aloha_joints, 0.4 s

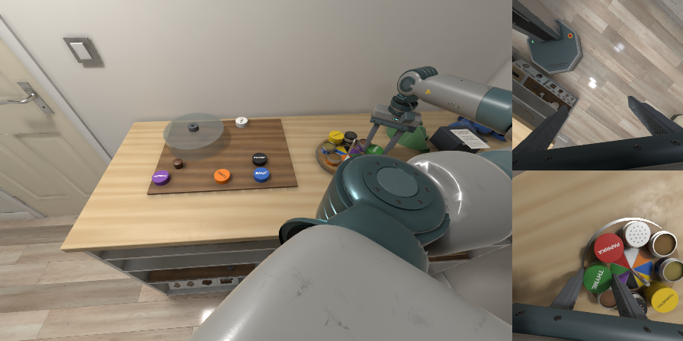R joints 91 130 -96 104 -92 85 -128, 103 -768 66, 0 0 -100, 98 20 0, 56. L joints -1 116 14 129 118 -83 41, 378 422 273, 0 0 -100, 0 100 0, 128. Torso joints 728. Base. Head -51 49. Camera 101 -61 571, 42 -51 -75, -77 -64 0
[-0.020, 2.017, 0.250, 2.255, 2.057, -1.455, 0.718, 1.00, 1.586, 2.275, -1.676, 1.807, -1.606, 1.480, -2.242, 0.44, 0.728, 0.000, 0.000, 0.000, -0.881, 0.848]

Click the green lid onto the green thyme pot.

[-0.033, 2.013, 0.254, 2.262, 2.047, -1.449, 0.728, 1.00, 1.625, 2.272, -1.748, 1.795, -1.638, 1.444, -2.245, 0.36, 0.733, 0.000, 0.000, 0.000, -0.881, 0.848]
